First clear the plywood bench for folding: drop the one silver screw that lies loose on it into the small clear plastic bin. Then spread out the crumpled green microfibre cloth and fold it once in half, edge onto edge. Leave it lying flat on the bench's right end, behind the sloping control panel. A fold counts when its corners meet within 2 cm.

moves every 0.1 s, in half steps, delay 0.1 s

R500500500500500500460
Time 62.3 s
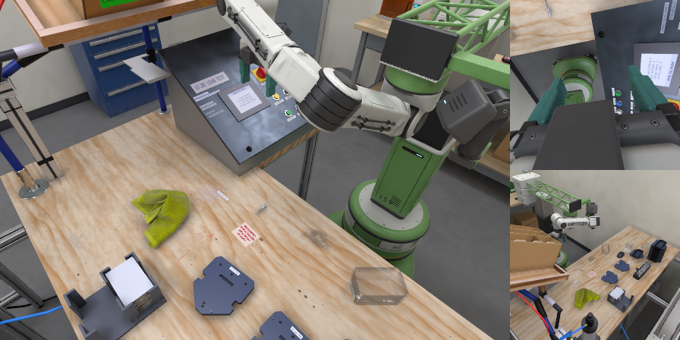C545 R504613448500600500433500574094e536579375

R500506496500500500460
R501514489500500500460
R502532474
R503552459500500500460
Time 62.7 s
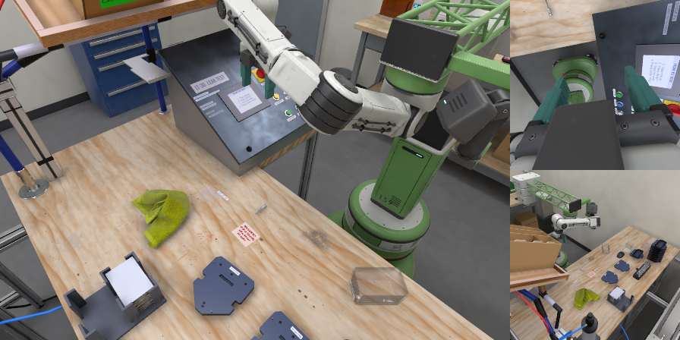C545 R504617445500600500433500574075e537581373

R504572444500500500465
R505586433
R506592427e537556436
R504594426e543556439
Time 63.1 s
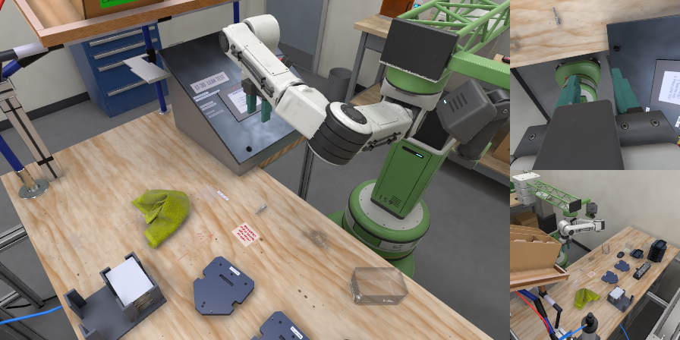C545 R505634432500600500433500574040e543592360

R505594429
R505594429
R504592426
R504592426e552558455
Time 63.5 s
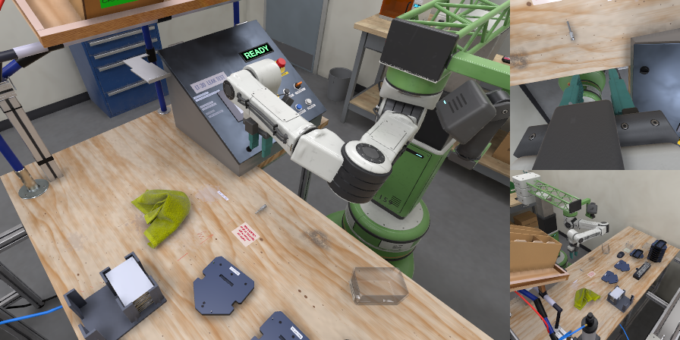C545 R506652418500600500433500574040e550603351

R505588433e551552461
R505576442e544546471
R503558454e536532478
R502538470e522522489
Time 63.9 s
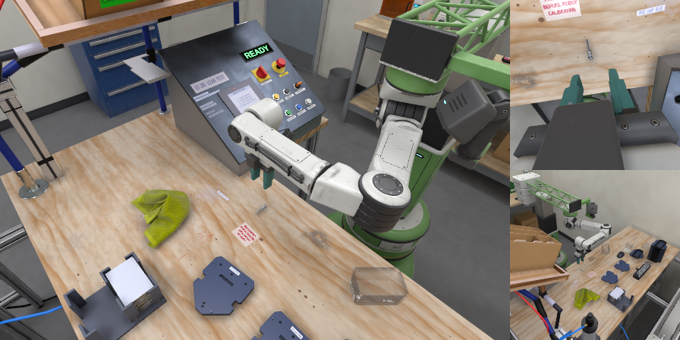C545 R507670404500600500433500574040e562616342

R501518485
R501506494
hold
hold
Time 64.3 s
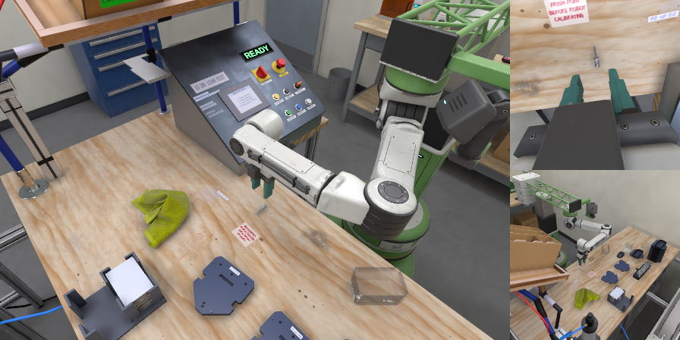C545 R507673401500600500433500574040e564618341

R499500502
R501510503
R503522504
R504544506500502500500
R505560507
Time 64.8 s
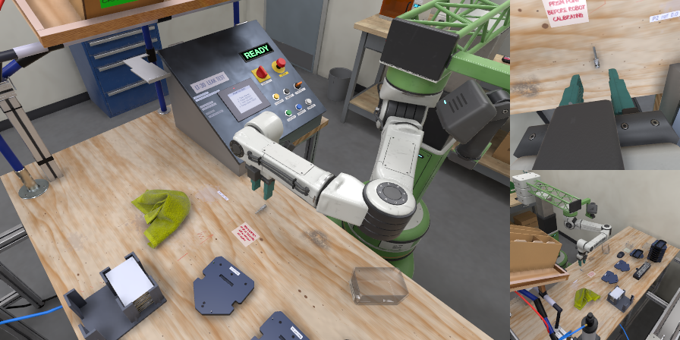C545 R508675402500600500433500574040e563619341

R505568507500502500500
R504564506e498532504
R501548503
R500530500
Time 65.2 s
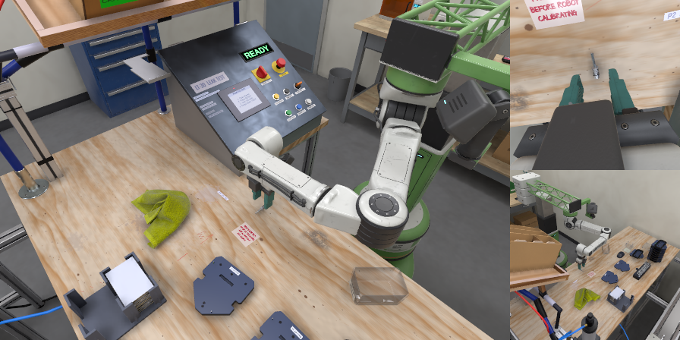C545 R508689403500600500434500575040e563627341

R500514500
hold
R502500501
hold
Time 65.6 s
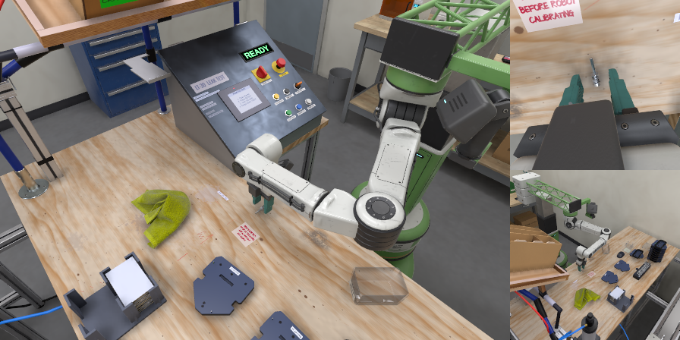C545 R508693403500600500434500575040e563629342

R500500500
R500504500500502500500
R500508500
R500510500
R500510500
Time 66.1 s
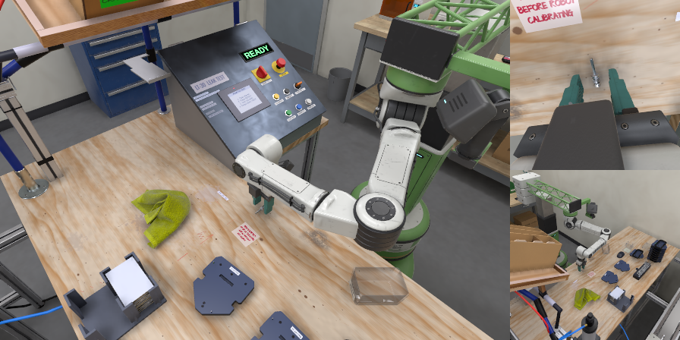C545 R508694403500600500434500575040e563630342

R500512500
R500512500
R500512500
R500510500
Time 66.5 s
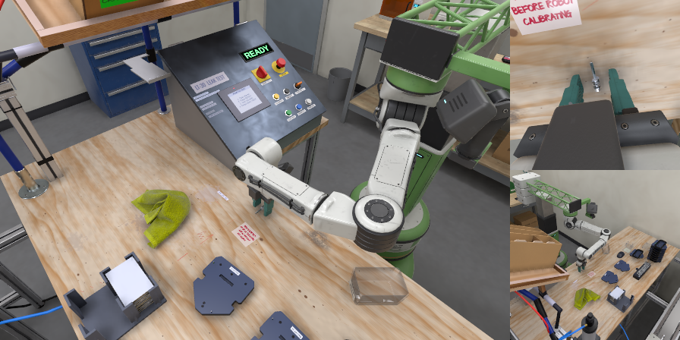C545 R508697403500600500434500575040e563631342

R500500500
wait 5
R502498501500500500496
R502496501
hold
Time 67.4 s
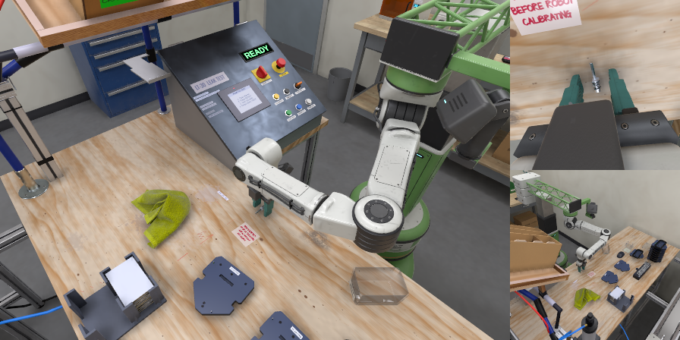C545 R509697403500600500434500575040e563631342

hold
R500498500500500500496
R500498500500500500496
R500500500500500500496
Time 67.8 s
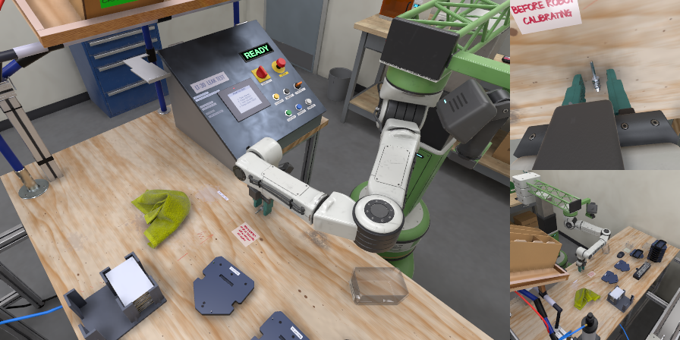C545 R509696403500600500434500575032e563631342

R500500500500500500496
R500500500500500500496
R500498500500500500496
R500498500500500500496
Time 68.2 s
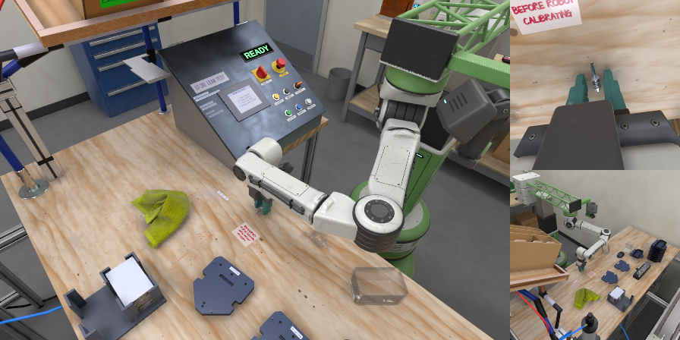C545 R509696403500600500434500575024e563631342

R500500500500500500496
R500500500500500500496
R502500501500500500496
R502500501500500500496
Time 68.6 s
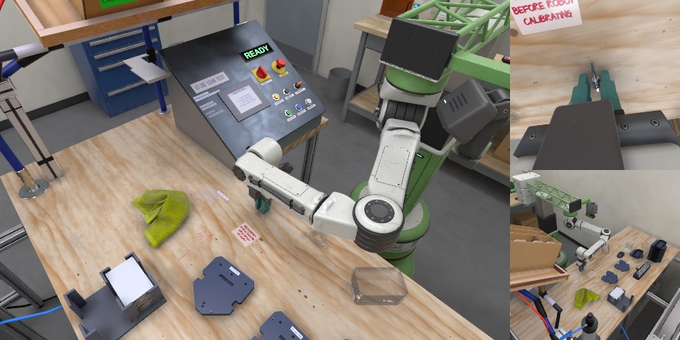C545 R508696403500600500434500575016e564631342

R500500500500500500496
R500500500500500500496
R499498502500500500497
hold
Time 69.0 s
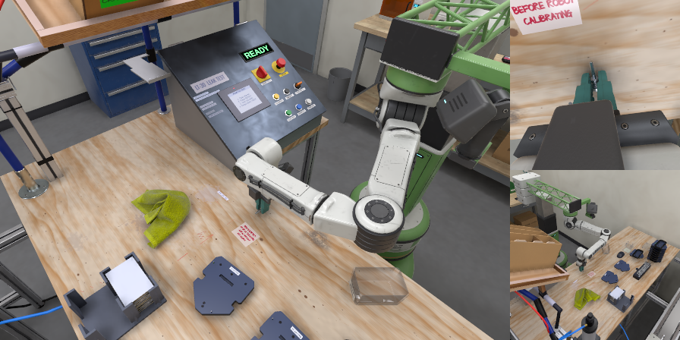C545 R509696403500600500434500575011e563631342

R500498500500500500497
hold
R500500500
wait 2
Re504522502
Re504536505
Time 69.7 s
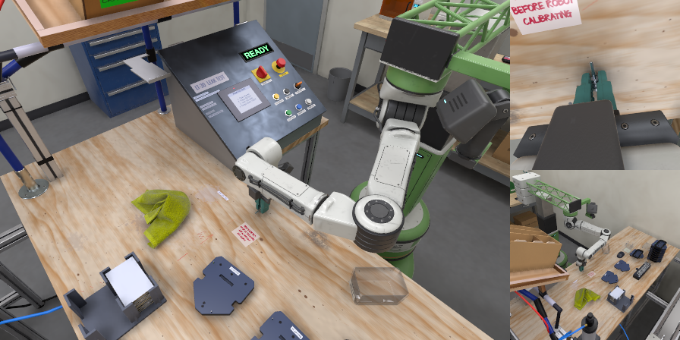C545 R508696403500600500434500575011e564633342

Re506542505
R504494497500504500500
R507484495500510500500
R513464489500524500500e510466489
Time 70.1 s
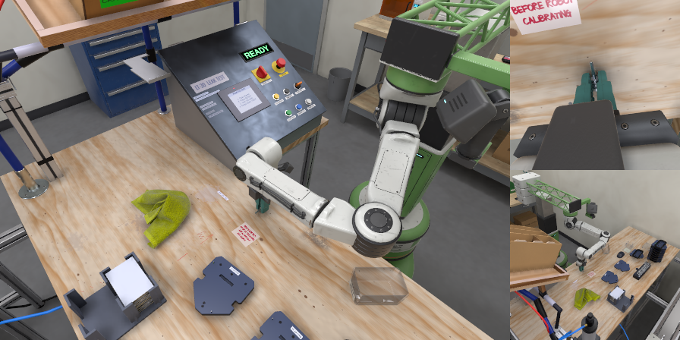C545 R509695403500600500436500577011e565637342

R521440481500540500500
R533422467500552500500
R547414452500562500500
R556424443500566500500
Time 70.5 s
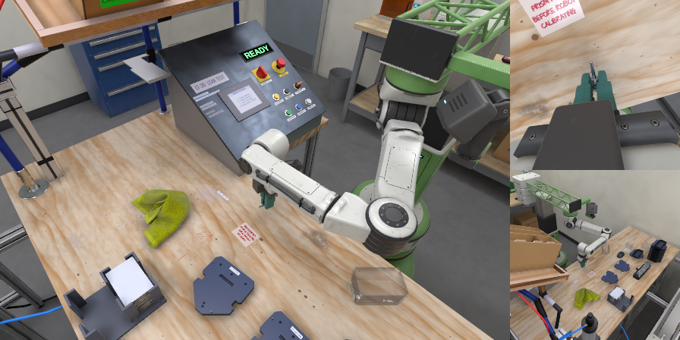C545 R514682397500600500462500593011e574627337

R558446444500566500500e582464477
R562468442498566499500e589484481
R568482434498568499500e599530486
R575492424500570500500e616554492
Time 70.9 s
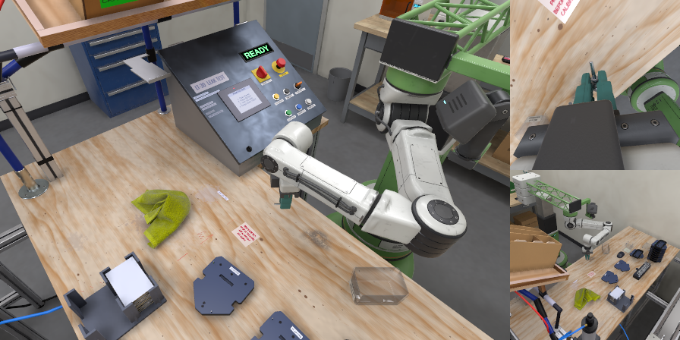C545 R527672385500600500510500600011e593625333

R582498419500572500500e631540500
R587498414498572499500e635516509
R588498413498570499500e634506520
R587498414499570497500e630506527
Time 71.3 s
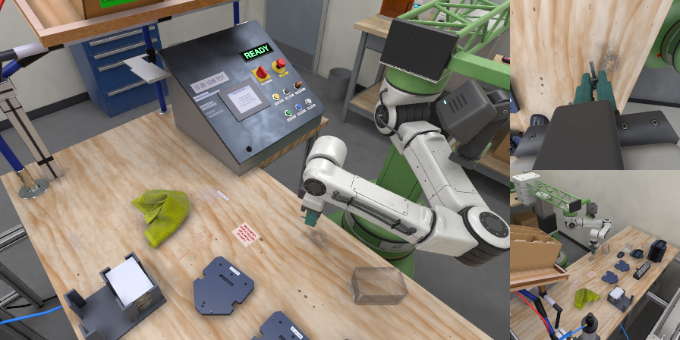C545 R542671370499600500552500585011e614631333

R587498414500572500500e623502536
R587498414500572500500
R590498413498572499500
R582496419498568499500
